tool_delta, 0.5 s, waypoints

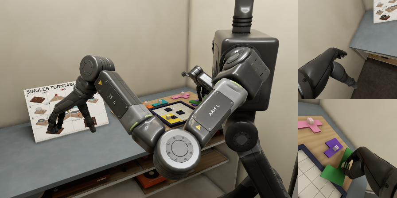R 327 581 1422, 0 100 0, 68 0 73, 8, tips 15 30 124, 16 61 126, 7 44 64, -10 41 57, -22 41 52. L -244 349 639, 0 100 0, 99 0 -17, 96, tips 15 12 123, 21 -106 124, 4 -106 125, -13 -107 122, -28 -104 102. Base. Camera 680, -1 38 93, 100 4 0

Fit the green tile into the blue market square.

R528451499500502400492t501514496i502486496m500501499r499502498l500500500 L499500500 B500501500
